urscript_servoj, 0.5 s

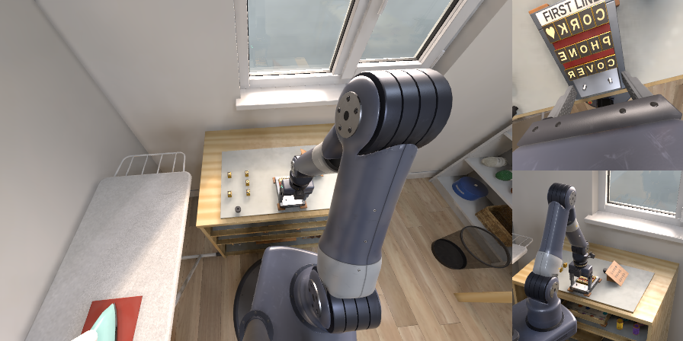R joints -20 36 114 0 30 -1, 372 113 48, 0 0 -100, 35 -94 0, 87. Torso joints 509. Base. Head 15 55. Camera 10 172 724, 56 15 -82, 26 -97 0
servoj([-0.3457, 0.6245, 1.9914, 0.0009, 0.5271, -0.0089])
rq_move(54)
set_torso([0.509])
set_base([0.000, 0.000, 0.0000])
set_head([0.2601, 0.9585])

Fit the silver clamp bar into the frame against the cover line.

servoj([-0.3426, 0.5898, 1.9728, -0.0005, 0.5818, -0.0495])
rq_move(56)
set_base([0.000, 0.000, 0.0003])
